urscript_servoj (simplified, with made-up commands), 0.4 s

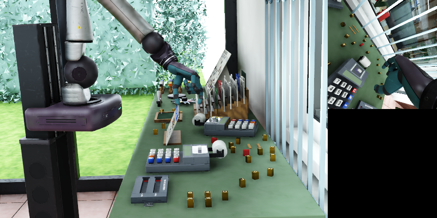R joints -18 4 4 135 99 -25 -107, 421 47 223, 9 -39 -91, 98 21 0, 37, tips 15 11 124, 15 83 126, 7 43 74, -10 40 66, -21 39 60. Torso joints 719. Base. Camera 708 -1361 501, -25 95 -21, 97 25 -5
servoj([-0.3070, 0.0655, 0.0649, 2.3639, 1.7238, -0.4372, -1.8634])
rq_move(155)
set_thumb([0.015, 0.011, 0.124])
set_index([0.015, 0.083, 0.126])
set_middle([0.007, 0.043, 0.074])
set_ring([-0.010, 0.040, 0.066])
set_little([-0.021, 0.039, 0.060])
set_torso([0.719])
set_base([0.000, 0.000, 0.0000])

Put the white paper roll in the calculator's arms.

servoj([-0.3088, 0.0632, 0.0672, 2.3702, 1.7255, -0.4405, -1.8600])
rq_move(156)
set_little([-0.021, 0.040, 0.059])
set_base([0.000, 0.000, -0.0003])
